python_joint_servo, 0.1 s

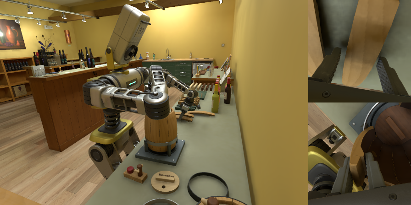R joints 85 10 -74 125 102 -95 -122, 206 30 232, -19 12 -98, 84 -50 -22, 21. L joints 50 79 -76 101 86 -89 -160, 275 424 24, -40 2 -91, -4 -100 0, 60. Torso joints 424. Base. Camera 557 -791 554, -36 88 -31, 93 37 -5
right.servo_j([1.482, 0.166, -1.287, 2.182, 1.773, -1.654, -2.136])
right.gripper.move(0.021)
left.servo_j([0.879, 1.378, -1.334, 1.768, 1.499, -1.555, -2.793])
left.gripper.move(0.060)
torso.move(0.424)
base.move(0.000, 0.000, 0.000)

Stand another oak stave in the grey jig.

right.servo_j([1.453, 0.182, -1.315, 2.195, 1.735, -1.638, -2.148])
right.gripper.move(0.000)
left.servo_j([0.880, 1.377, -1.333, 1.766, 1.499, -1.556, -2.794])
left.gripper.move(0.020)
